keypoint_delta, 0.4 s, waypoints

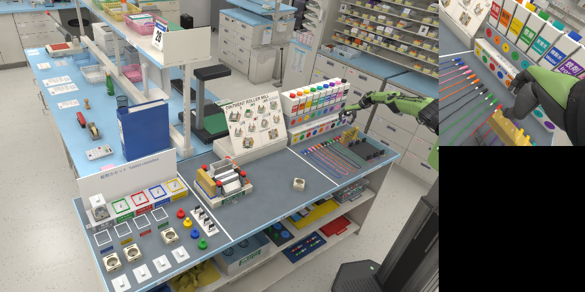R 887 1044 1784, -6 99 -11, -82 1 58, 44, tips 15 17 124, 24 76 125, 6 77 125, -10 40 66. Base. Camera 1209, 3 58 81, 100 -5 0

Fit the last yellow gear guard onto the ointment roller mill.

R568521516484504506510500534t500500500i500500500m500500500r500500500 B500500500
